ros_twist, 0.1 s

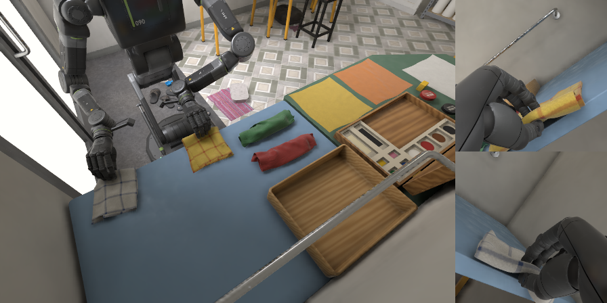R 477 -363 20, 74 -18 -64, 62 -16 77, 7, tips 15 36 125, 21 57 126, 4 58 126, -13 55 122, -28 56 109. L 479 -38 22, 76 -8 -64, -64 6 -77, 8, tips 15 -36 124, 21 -60 125, 4 -59 125, -13 -56 122, -28 -57 109. Base. Camera 992 -210 663, -50 29 -82, 52 85 -2

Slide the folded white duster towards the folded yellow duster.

right_twist: {linear: {x: 0.000, y: 0.000, z: 0.000}, angular: {x: 0.00, y: 0.00, z: 0.00}}
right_gripper: {position: 0.001}
right_thumb: {thumb_x: 0.000, thumb_y: 0.000, thumb_z: 0.000}
right_index: {index_x: 0.000, index_y: -0.013, index_z: 0.000}
right_middle: {middle_x: 0.000, middle_y: -0.012, middle_z: -0.001}
right_ring: {ring_x: 0.001, ring_y: -0.011, ring_z: -0.002}
right_little: {little_x: 0.000, little_y: 0.000, little_z: 0.000}
left_twist: {linear: {x: 0.000, y: 0.000, z: 0.000}, angular: {x: 0.00, y: 0.00, z: 0.00}}
left_gripper: {position: 0.003}
left_thumb: {thumb_x: 0.002, thumb_y: -0.029, thumb_z: -0.004}
left_index: {index_x: 0.000, index_y: 0.025, index_z: 0.000}
left_middle: {middle_x: 0.000, middle_y: 0.015, middle_z: -0.008}
left_ring: {ring_x: 0.000, ring_y: 0.017, ring_z: 0.001}
left_little: {little_x: -0.009, little_y: 0.024, little_z: 0.001}
cmd_vel: {linear: {x: 0.000, y: 0.000}, angular: {z: 0.00}}
